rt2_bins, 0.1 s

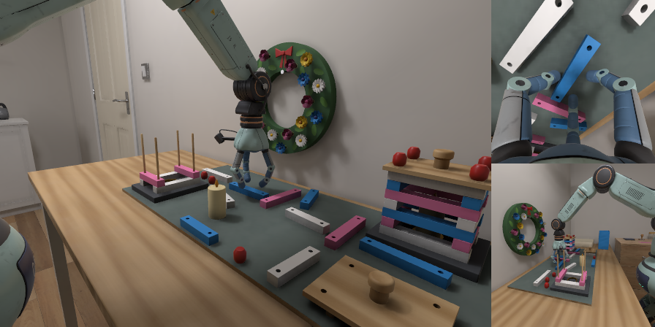R 553 -20 47, 0 0 -100, 100 2 0, 46, tips 0 -31 146, 27 16 147, -27 16 146. Base. Camera 53 -525 283, 67 70 -25, 73 -69 1

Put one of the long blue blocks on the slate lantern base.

0 128 128 123 128 128 128 188 128 128 128 128 128 128 128 128 128 128 128 128
